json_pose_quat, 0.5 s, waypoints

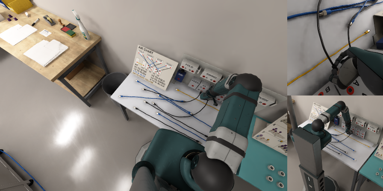R 639 -52 904, 39 -59 -71, -2 77 -64, 3, tips 16 34 106, 20 58 107, 7 45 62. Base. Camera -6 204 1846, 38 22 -90, 50 -86 0
{"arm": {"position": [0.639, -0.052, 0.904], "rotation": [0.182, -0.075, 0.922, -0.334], "gripper": 0.003, "thumb": [0.016, 0.034, 0.106], "index": [0.020, 0.058, 0.107], "middle": [0.007, 0.045, 0.062]}, "base": [0.000, 0.000, 0.000]}

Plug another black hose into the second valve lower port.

{"arm": {"position": [0.649, -0.053, 0.904], "rotation": [0.169, -0.066, 0.925, -0.332], "gripper": 0.000, "thumb": [0.015, 0.040, 0.103], "index": [0.020, 0.051, 0.104], "middle": [0.007, 0.044, 0.063]}}
